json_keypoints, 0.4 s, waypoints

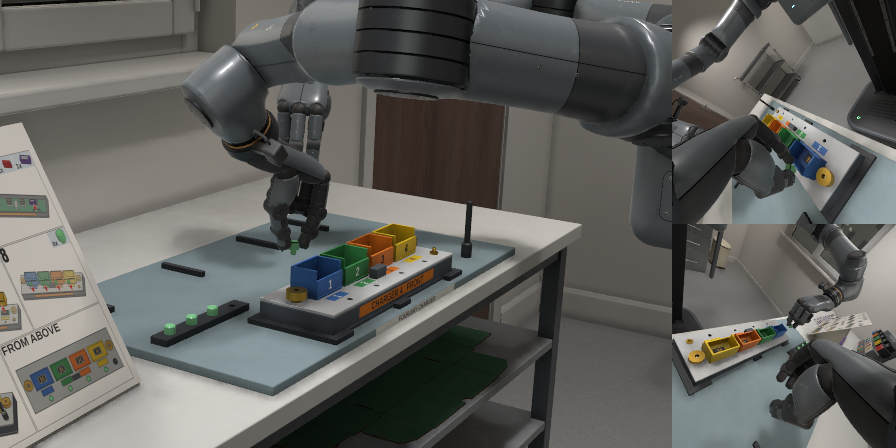R 621 -50 157, 1 1 -100, -35 94 1, 26, tips 17 26 123, 25 68 125, 6 68 124, -13 40 67. L 509 179 116, 12 -13 -98, 32 95 -8, 0, tips 15 -34 123, 24 -57 125, 6 -44 64, -13 -42 57. Base. Camera -139 1297 476, 45 -85 -26, -88 -48 4
{"right": {"points": [619.7, -50.7, 277.0, 628.5, -71.1, 156.9, 612.7, -28.3, 157.1], "thumb": [16.8, 25.7, 123.3], "index": [25.4, 67.8, 124.6], "middle": [5.6, 68.0, 124.5], "ring": [-13.1, 40.0, 66.8]}, "left": {"points": [494.5, 194.9, 234.3, 512.4, 188.9, 115.4, 506.1, 170.0, 117.1], "thumb": [15.5, -34.3, 123.3], "index": [24.3, -56.7, 125.2], "middle": [5.6, -44.1, 64.3], "ring": [-13.5, -42.1, 56.9]}, "base": [0.0, 0.0, 0.000]}

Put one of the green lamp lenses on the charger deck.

{"right": {"points": [619.3, -51.5, 277.6, 628.3, -72.1, 157.5, 612.3, -28.9, 157.7], "thumb": [16.9, 25.5, 123.3], "index": [25.3, 68.0, 124.6], "middle": [5.6, 68.5, 124.4], "ring": [-13.1, 40.1, 66.4]}, "left": {"points": [433.6, 169.8, 221.2, 451.5, 172.2, 102.2, 455.3, 152.7, 104.0], "thumb": [18.4, -45.0, 120.3], "index": [23.4, -45.1, 120.7], "middle": [5.6, -44.1, 64.0], "ring": [-13.3, -41.6, 57.1]}}
